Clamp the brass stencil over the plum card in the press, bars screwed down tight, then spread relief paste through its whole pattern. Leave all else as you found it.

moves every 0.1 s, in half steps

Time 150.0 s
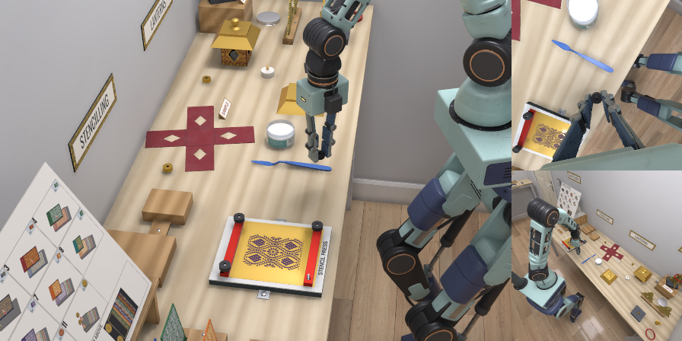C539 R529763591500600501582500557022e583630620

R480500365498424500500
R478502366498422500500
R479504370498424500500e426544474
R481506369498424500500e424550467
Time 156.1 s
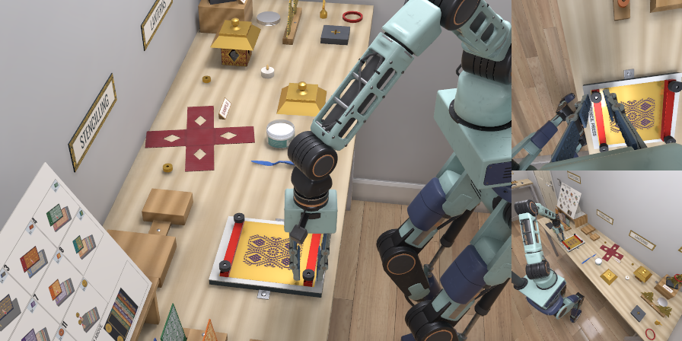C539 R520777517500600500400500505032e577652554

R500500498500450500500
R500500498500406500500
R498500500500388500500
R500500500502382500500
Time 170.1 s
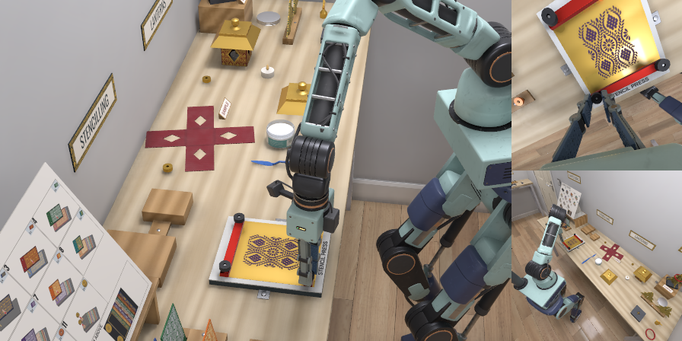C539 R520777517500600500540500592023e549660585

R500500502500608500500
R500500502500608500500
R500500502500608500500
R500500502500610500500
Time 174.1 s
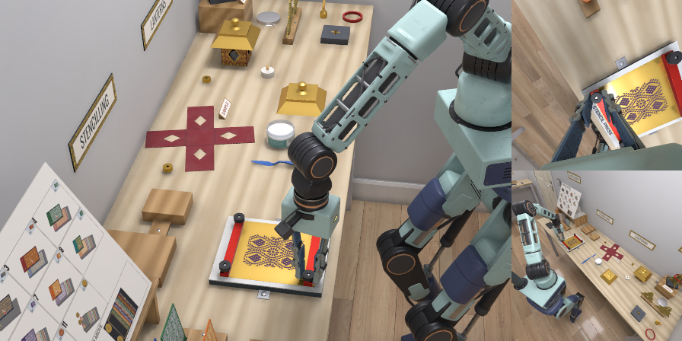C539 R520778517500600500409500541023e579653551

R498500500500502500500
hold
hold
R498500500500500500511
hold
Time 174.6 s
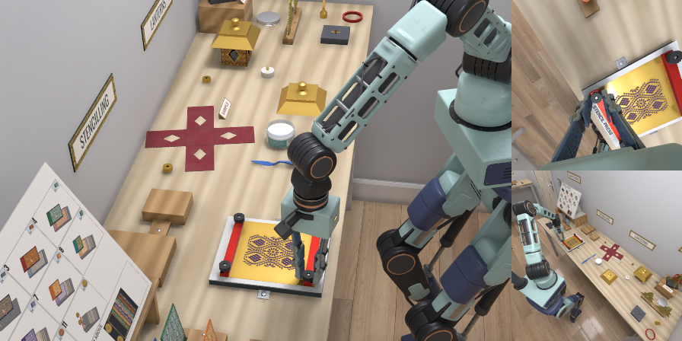C539 R519778517500600500409500541027e579653551

hold
R502500500
R502496500
R502480504500496500500
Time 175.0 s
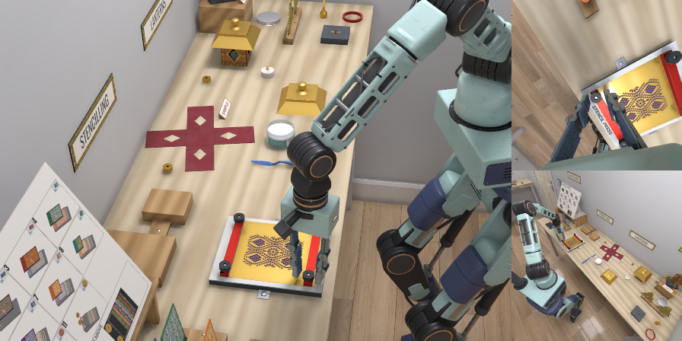C539 R519777517500600500409500541034e579653551

R502464514500488500500
R505462546502470500500
R509470579506454499500
R512478605506442499500
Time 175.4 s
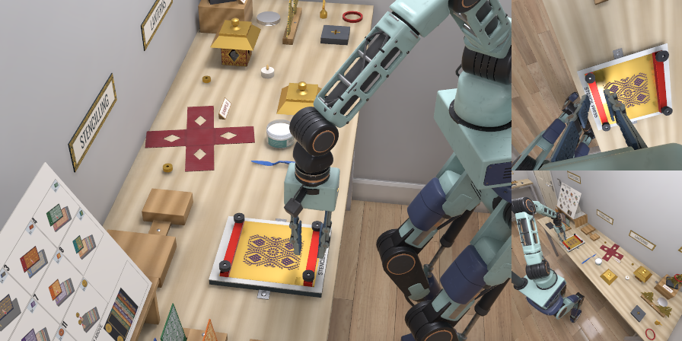C539 R521770530500600502401499516034e581646558

R514484619508436499500
R515488625508434499500
R515492627508432499500
R515494625508434501500
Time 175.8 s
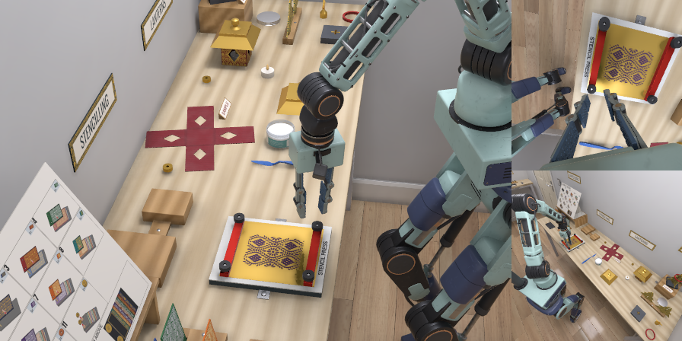C539 R524767557497600506406499466034e583636573

R515496627508432501500
R515496625508432503500
R513498627506432503500
R515500625506432503500
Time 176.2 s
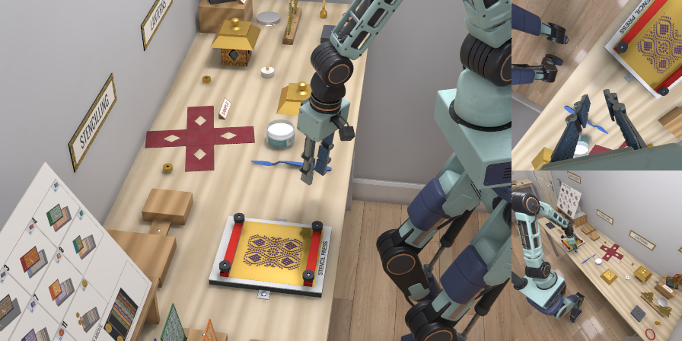C539 R526767585490599507435499424034e587630588

R515502623506434503500
R513506611505438505500
R510512602505444505500
R509520573504458504500
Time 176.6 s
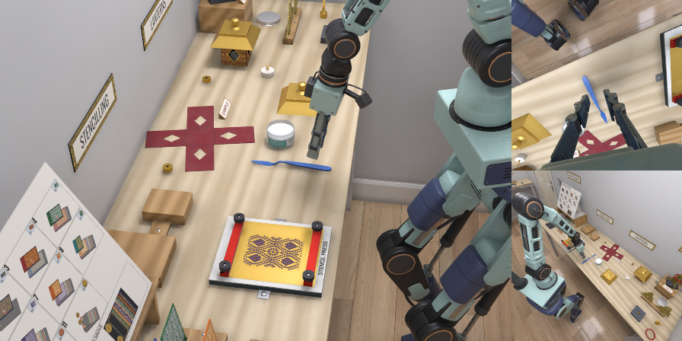C539 R529769608483599504473499404034e590627602

R503522540502472502500
R502516516502486500500
hold
hold
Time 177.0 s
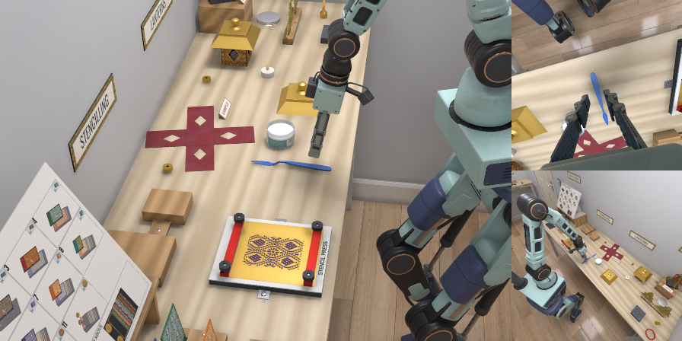C539 R529771611483598503482500402034e587628606

hold
hold
R498516500500500500497
R496534500500500500496
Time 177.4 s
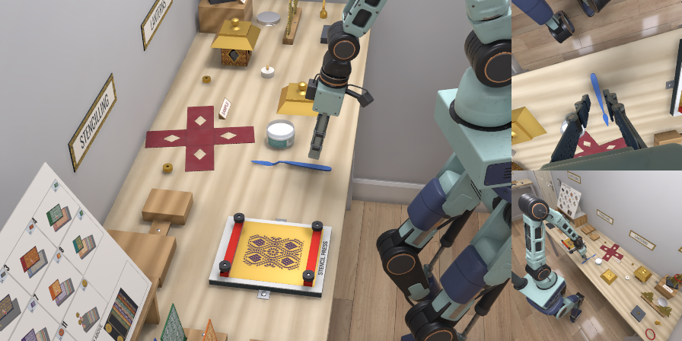C539 R529774611483598503482500402030e586628606

R494544501
R494544501
R494536501
R496528500
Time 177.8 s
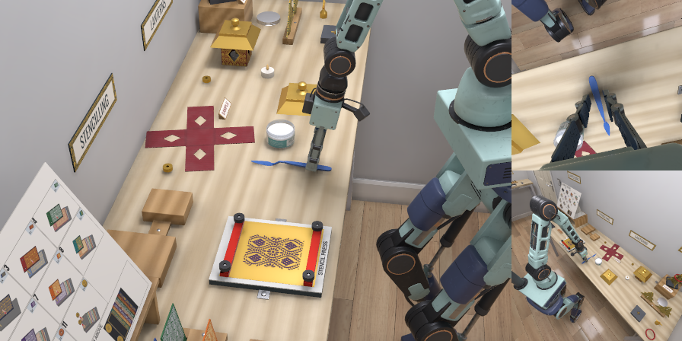C539 R528782611483598503482500402030e576633606

R498516500
hold
hold
R500498500500500500476
hold
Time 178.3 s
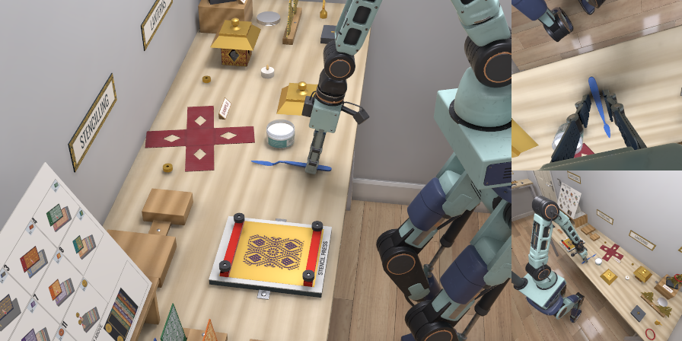C539 R527784611483598503482500402028e574634606

hold
hold
hold
hold
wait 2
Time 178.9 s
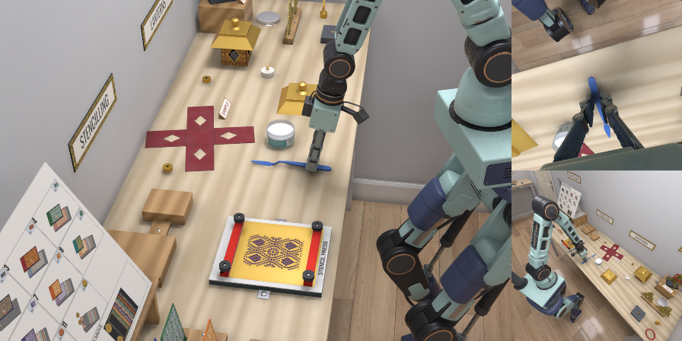C539 R527784611483598503482500402014e574634606

R498478504500494498500
R497456510499482492500
R494442535498462484500
R485436562499442476500
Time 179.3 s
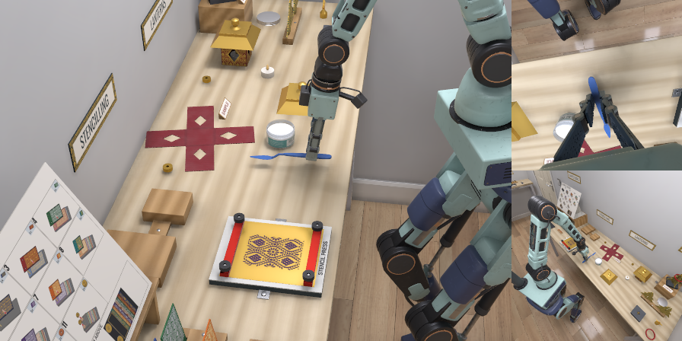C539 R527775615489599501497501400014e580631611

R480434583504428469500
R479436593508424467500
R477440597514422468500
R476440604519420472500
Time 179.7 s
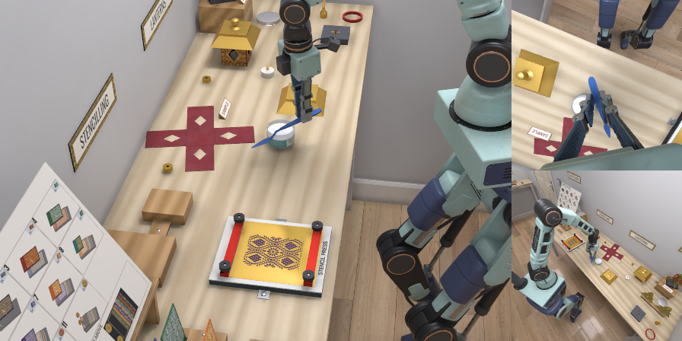C539 R522761634510599506551500414014e579633620

R474444606523420475500
R474446606527420477500
R473456598528426483500
R476470587527436489500
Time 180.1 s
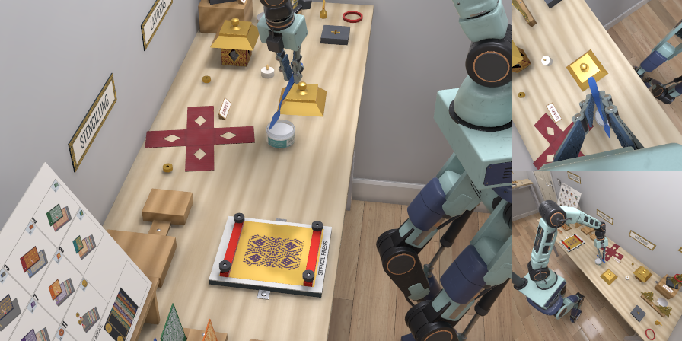C539 R516749656515594531590500457014e576634621

R481492563521452493500
R488512534516466496500
R493516513508482499500
hold
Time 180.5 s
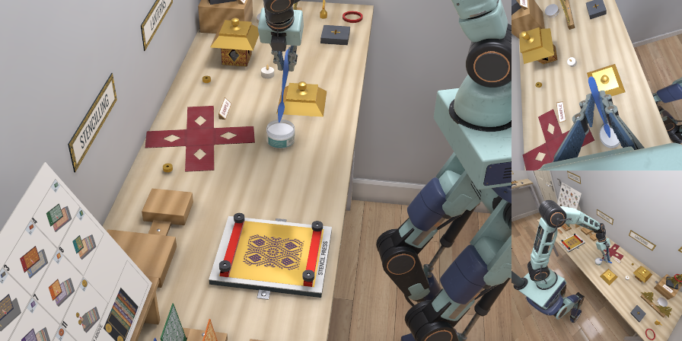C539 R513750665509589545598500481014e576634621

hold
R500500498500500500500
hold
hold
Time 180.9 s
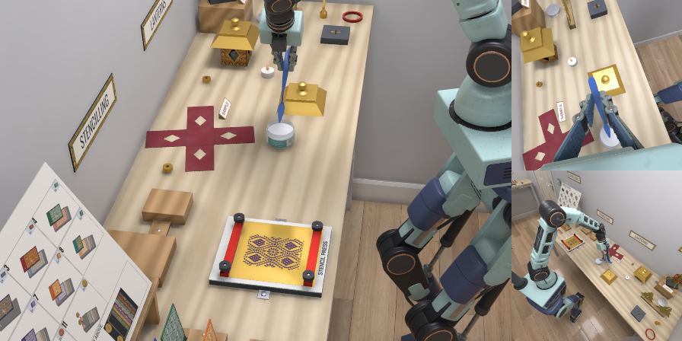C539 R513750665508589545598500482014e576634621

hold
R501510488506500499500
R501522476512500497500
R499532474512500497500
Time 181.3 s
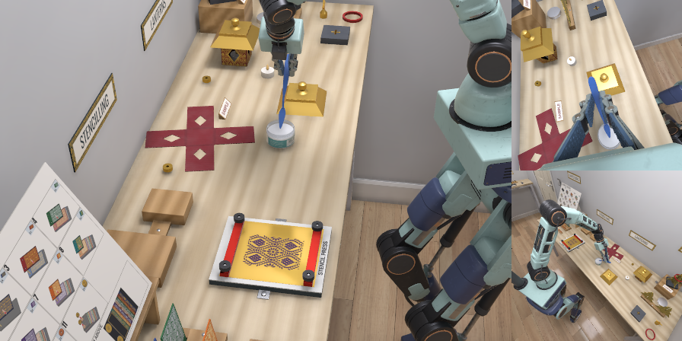C539 R513753662509586550598500482014e574635619

R497536478
R498536484
R498532486498500500500
R500516496
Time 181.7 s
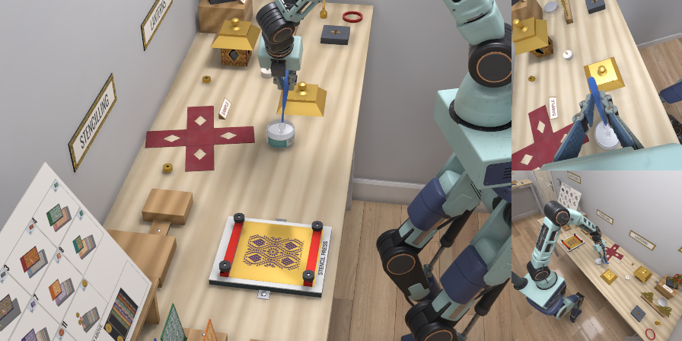C539 R513760659510586551598500482014e569638617

R500500504498500500500
R501492508494500503500
R501490508488500503500
R504484514484500504500
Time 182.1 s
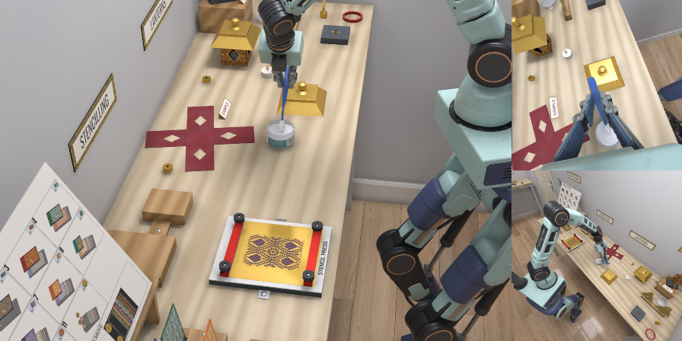C539 R513759660509588547598500482014e571637619

R504478520482500504500
R505478522482500504500
R504484516486500502500
R501490510492500501500
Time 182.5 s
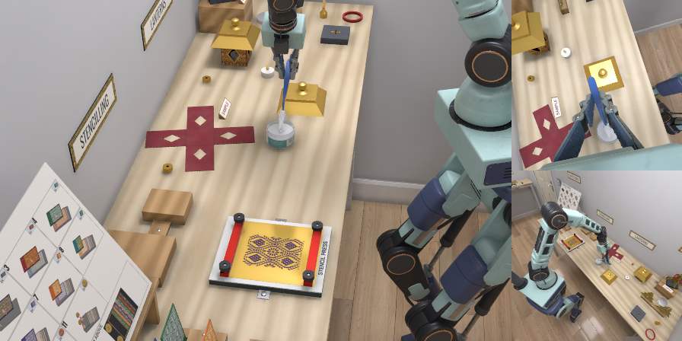C539 R514755664506593536598500482014e577635624

hold
hold
hold
R500486496496500500500
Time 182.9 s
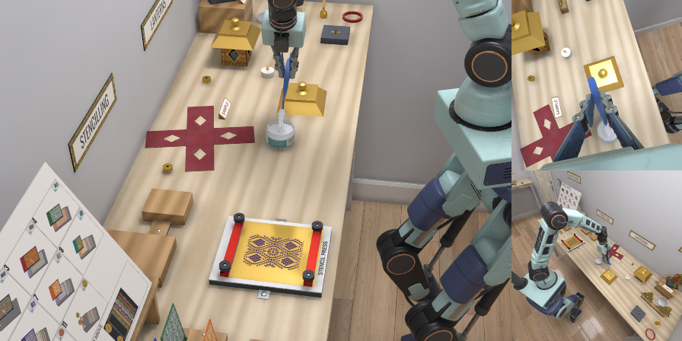C539 R514754664506594534598500482014e577635625

R498472486490500501500
R493478459476502505500
R488492431464504506500
R481504410462504506500
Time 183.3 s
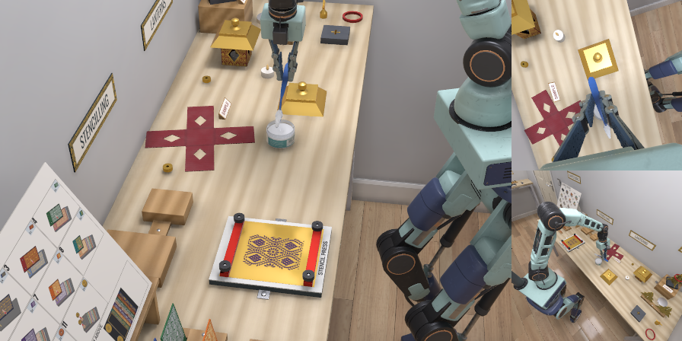C539 R512750653503599516598500480014e581633626

R478512398467504508500
R479518392473504507500
R479522392478504505500
R479524394486506504500
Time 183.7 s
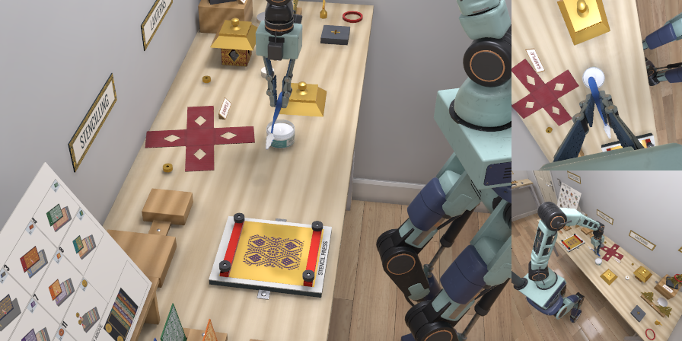C539 R508754633500600498597500477014e580633626

R480524396490506503500
R480522396
R480524398496504500500
R480526398496504500500
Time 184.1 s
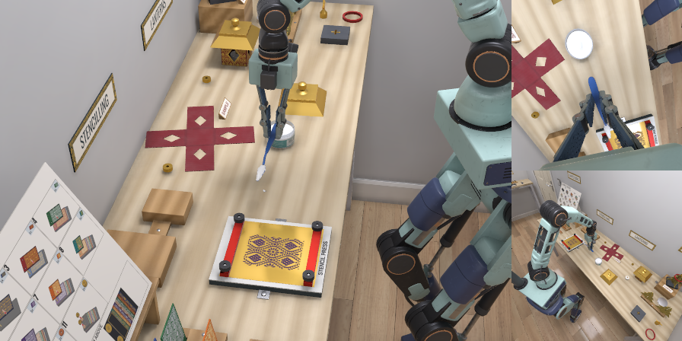C539 R504760607499600494596499473014e574635621

R480528400496504502500
R480532398498504502500
R480536400500504500500
R483544409500504500500
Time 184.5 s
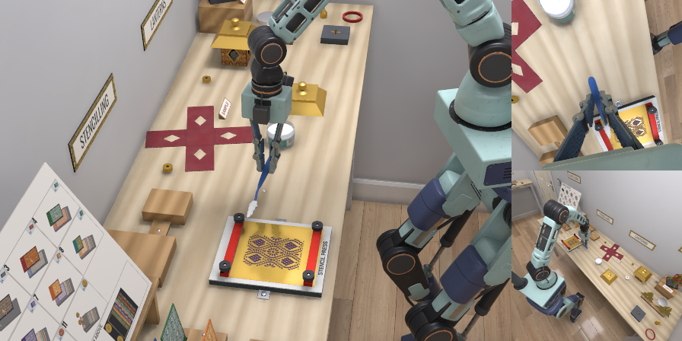C539 R500767585499600494596499471014e566640612

R485552425498504500500
R491550455498504502500
R496542482
R500524498500500500500
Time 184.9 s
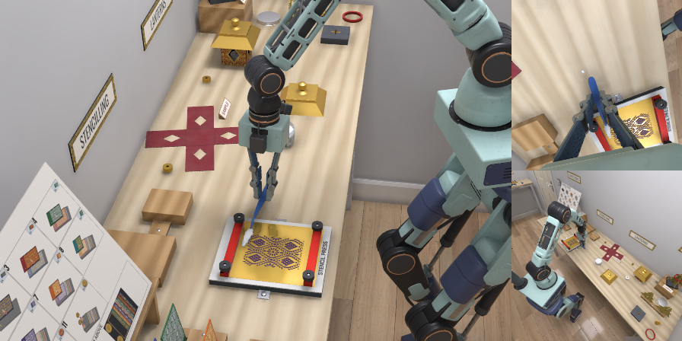C539 R498777577498600493595500469014e558646606

R500512500502500500500
R500504500504500500500
R502502500506500497500
R504500500506498497500
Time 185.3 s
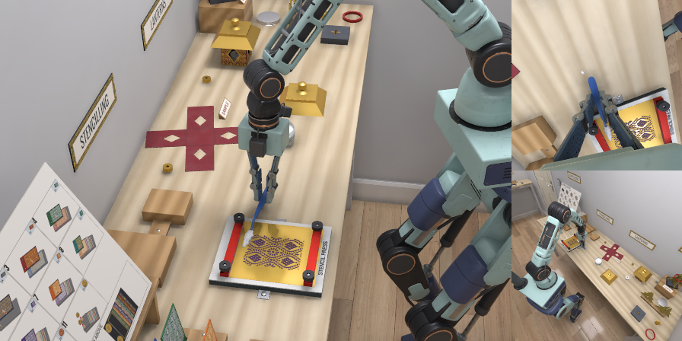C539 R498778577499600496595500469014e557647605

R506500497506498497500
R510500497506496499500
R514502496504494500500
R516502498504494498500
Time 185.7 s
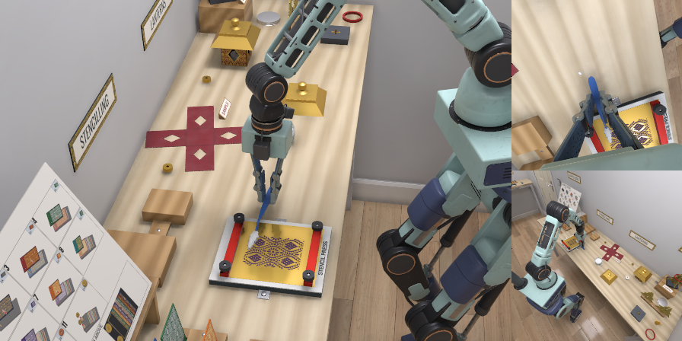C539 R501778576500600499596500472014e558646602

R516500498504494498500
R514500496504496500500
R514500496504496500500
R516500496504494498500
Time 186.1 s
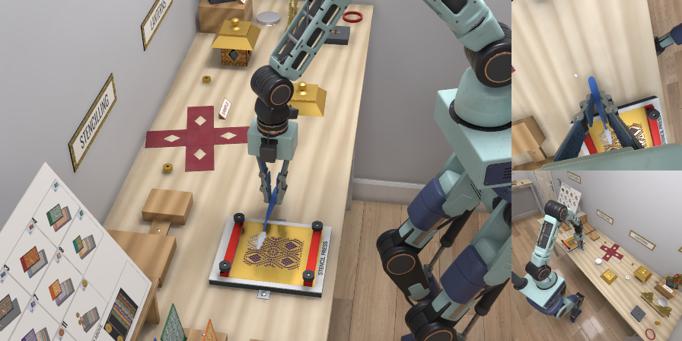C539 R504778575501600502597500475014e559645601

R514500498504494498500
R514500498504494500500
R514500496506494499500
R515500494506494499500
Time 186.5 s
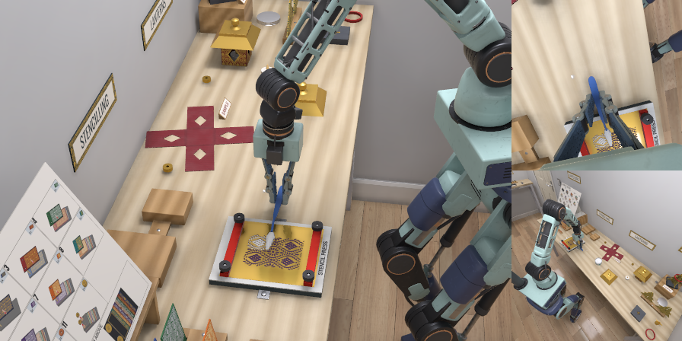C539 R507778575501600506598500480014e560645599

R516502496504494500500
R514502496504494500500
R514500496504496498500
R516500496504496498500
